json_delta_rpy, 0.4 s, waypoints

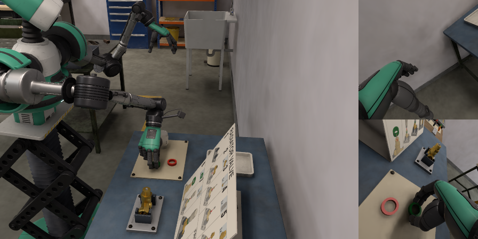R 470 -94 20, 1 0 -100, -6 -100 0, 29, tips 15 20 124, 23 64 125, 6 64 125, -10 40 60, -21 39 55. L 419 424 299, 0 0 -100, -100 0 0, 96, tips 15 12 123, 21 -106 124, 4 -106 125, -13 -107 122, -28 -104 102. Base. Camera 666 -1027 726, -10 87 -48, 99 11 0

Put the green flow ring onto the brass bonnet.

{"right": {"position": {"x": 1.2, "y": -22.2, "z": 22.5}, "rotation": {"roll": -0.1, "pitch": 0.6, "yaw": -0.1}, "grip": 0.15, "thumb": {"thumb_x": 0.7, "thumb_y": 14.6, "thumb_z": -2.6}, "index": {"index_x": -1.0, "index_y": -6.5, "index_z": -1.8}, "middle": {"middle_x": -0.7, "middle_y": -6.4, "middle_z": -2.8}, "ring": {"ring_x": 0.0, "ring_y": 1.0, "ring_z": -2.3}, "little": {"little_x": -0.1, "little_y": 1.0, "little_z": -2.5}}, "left": {"position": {"x": 0.6, "y": -0.2, "z": -0.3}}, "base": {"forward": -0.1, "left": -0.2, "turn_left": 0.0}}
